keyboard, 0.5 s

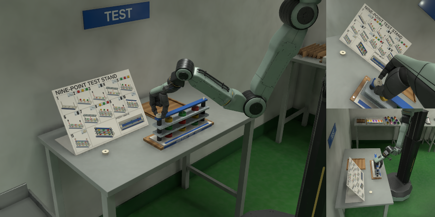R -13 706 1442, 0 100 0, -71 0 70, 11, tips 19 35 149, 21 78 150, 8 53 84, -14 50 75. Base. Camera 863, 0 43 90, 100 0 0

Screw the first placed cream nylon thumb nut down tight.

> x2 thumb -18 3 1 index 18 -2 1
